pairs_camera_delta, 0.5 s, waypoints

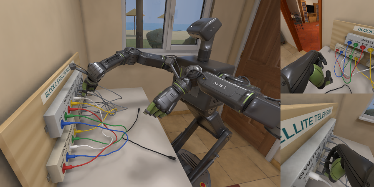R -319 10 786, -45 84 32, -23 -45 87, 1, tips 19 35 106, 18 57 108, 7 45 62, -10 43 55, -22 42 51. L 28 67 571, -59 53 61, 46 -39 79, 10, tips 17 -29 106, 17 -65 108, 6 -44 74, -10 -40 66, -22 -39 60. Base. Camera 574, 3 -89 -45

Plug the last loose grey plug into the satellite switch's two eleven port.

R: position x=-9 y=+0 z=-1 rotation rx=+0.0 ry=-0.1 rz=-0.1 grip=-1 thumb thumb_x=+1 thumb_y=+7 thumb_z=-3 index index_x=+1 index_y=-7 index_z=-4 middle middle_x=+0 middle_y=+0 middle_z=+1 ring ring_x=+0 ring_y=+0 ring_z=+0 little little_x=+0 little_y=+0 little_z=+0 | L: position x=+0 y=+0 z=+0 grip=+1 thumb thumb_x=-1 thumb_y=+0 thumb_z=+0 index index_x=+0 index_y=+0 index_z=+0 middle middle_x=+0 middle_y=+0 middle_z=-1 ring ring_x=+0 ring_y=+0 ring_z=+0 little little_x=+0 little_y=+0 little_z=+0 | base forward=+0 left=+0 turn_left=+0.0
